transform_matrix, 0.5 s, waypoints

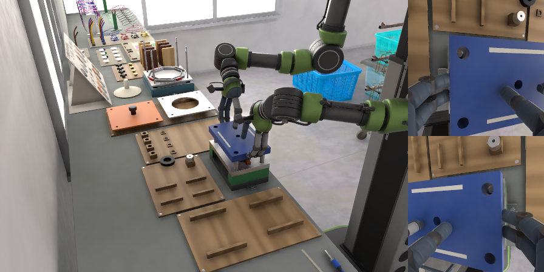R 462 -228 139, 19 35 -92, 4 -94 -35, 62, tips 0 -40 146, 12 38 147, -12 39 146. L 461 -87 137, 19 -29 -94, -7 -96 28, 61, tips 0 40 146, 12 -39 146, -12 -38 146. Base. Camera 888 746 737, -28 -81 -52, -94 34 -3
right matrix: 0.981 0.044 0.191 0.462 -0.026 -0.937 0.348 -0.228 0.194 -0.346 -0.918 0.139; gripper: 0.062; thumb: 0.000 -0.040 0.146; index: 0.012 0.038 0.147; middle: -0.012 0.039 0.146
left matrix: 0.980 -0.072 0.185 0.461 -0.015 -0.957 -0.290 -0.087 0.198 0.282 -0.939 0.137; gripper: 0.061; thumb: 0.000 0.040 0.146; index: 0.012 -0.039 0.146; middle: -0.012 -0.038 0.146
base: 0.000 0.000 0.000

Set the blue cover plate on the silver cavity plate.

right matrix: 0.981 0.054 0.189 0.460 -0.022 -0.925 0.380 -0.218 0.195 -0.377 -0.905 0.128; gripper: 0.047; index: 0.012 0.006 0.139; middle: -0.012 0.005 0.139
left matrix: 0.978 -0.088 0.187 0.462 -0.027 -0.952 -0.305 -0.098 0.205 0.293 -0.934 0.131; gripper: 0.047; thumb: 0.000 0.041 0.146; index: 0.012 -0.005 0.138; middle: -0.012 -0.006 0.138
